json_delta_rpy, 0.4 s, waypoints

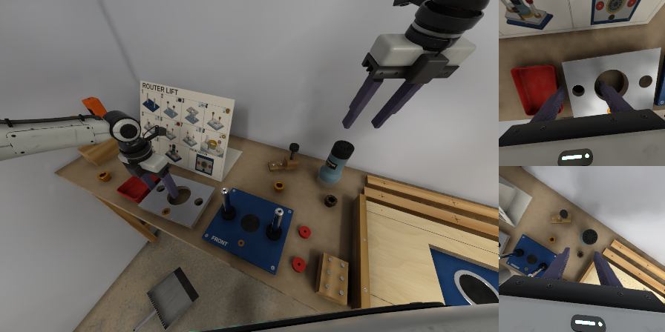R 464 -310 300, 21 -2 -98, -9 -100 0, 60. L 514 256 33, 0 0 -100, -44 -90 0, 86. Base. Head -6 47. Camera 150 -8 514, 68 -7 -73, -10 -99 0

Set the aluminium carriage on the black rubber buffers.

{"right": {"position": {"x": -0.1, "y": 0.0, "z": 0.0}}, "left": {"position": {"x": -0.2, "y": -0.8, "z": -2.5}, "rotation": {"roll": 0.5, "pitch": -0.1, "yaw": 0.0}, "grip": 0.36}, "base": {"forward": -0.2, "left": 0.0, "turn_left": 0.0}}
